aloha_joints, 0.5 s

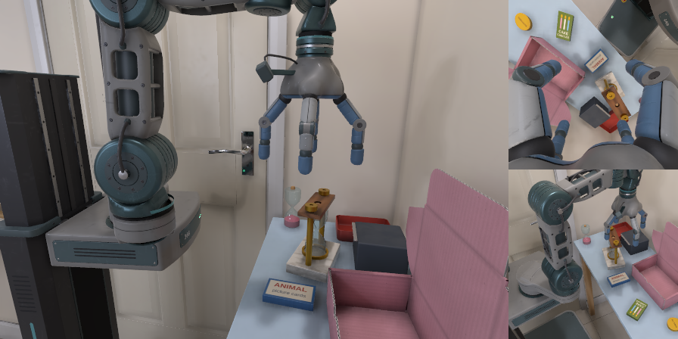R joints 61 -65 -5 98 -4 86 -73, 441 -119 300, -1 0 -100, 16 99 0, 140, tips 0 -79 157, 80 0 158, 0 80 158, -80 0 158. Torso joints 569. Base. Camera 387 -638 406, -8 96 -26, 100 8 0
[1.062, -1.128, -0.081, 1.719, -0.073, 1.509, -1.271, 0.87, 0.000, -0.079, 0.157, 0.080, 0.000, 0.158, 0.000, 0.080, 0.158, -0.080, 0.000, 0.158, 0.569, 0.000, 0.000, 0.000]

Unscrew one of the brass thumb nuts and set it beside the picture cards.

[0.937, -1.079, -0.072, 1.891, 0.001, 1.321, -0.369, 0.60, 0.000, -0.055, 0.157, 0.058, 0.000, 0.158, 0.000, 0.058, 0.158, -0.058, 0.000, 0.158, 0.569, 0.000, 0.000, 0.000]
